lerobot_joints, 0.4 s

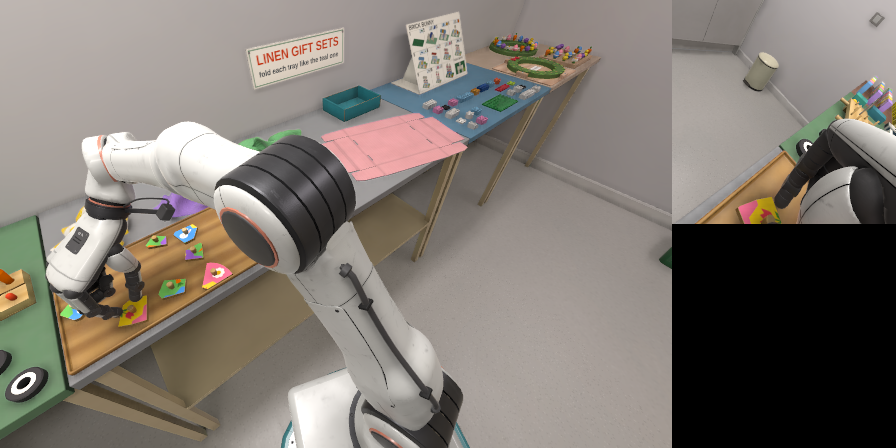R joints -38 25 85 15 91 -133, 409 460 53, -3 5 -100, -66 75 6, 7, tips 21 46 177, 22 86 178, 9 62 105, -14 57 94, -30 56 84. Torso joints 357. Base. Camera 17 133 583, 64 -21 -74, -31 -95 0
{"j1.pos": -38.0, "j2.pos": 25.2, "j3.pos": 84.9, "j4.pos": 14.6, "j5.pos": 91.5, "j6.pos": -133.5, "grip.pos": 5, "thumb_x.pos": 21.4, "thumb_y.pos": 46.0, "thumb_z.pos": 176.9, "index_x.pos": 22.3, "index_y.pos": 86.5, "index_z.pos": 177.9, "middle_x.pos": 8.9, "middle_y.pos": 62.0, "middle_z.pos": 105.5, "ring_x.pos": -13.7, "ring_y.pos": 57.0, "ring_z.pos": 93.9, "little_x.pos": -30.5, "little_y.pos": 55.9, "little_z.pos": 84.2, "t1.pos": 357.3, "forward.pos": 0.0, "left.pos": 0.0, "turn_left.pos": 0.0}

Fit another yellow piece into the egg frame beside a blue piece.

{"j1.pos": -38.0, "j2.pos": 25.9, "j3.pos": 85.9, "j4.pos": 15.5, "j5.pos": 89.9, "j6.pos": -134.0, "grip.pos": 0, "thumb_x.pos": 21.4, "thumb_y.pos": 52.0, "thumb_z.pos": 176.9, "index_x.pos": 22.3, "index_y.pos": 82.5, "index_z.pos": 177.9, "middle_x.pos": 8.9, "middle_y.pos": 62.1, "middle_z.pos": 105.2, "ring_x.pos": -13.8, "ring_y.pos": 57.4, "ring_z.pos": 93.6, "little_x.pos": -30.0, "little_y.pos": 56.0, "little_z.pos": 84.4, "t1.pos": 357.4, "forward.pos": 0.0, "left.pos": 0.0, "turn_left.pos": 0.0}
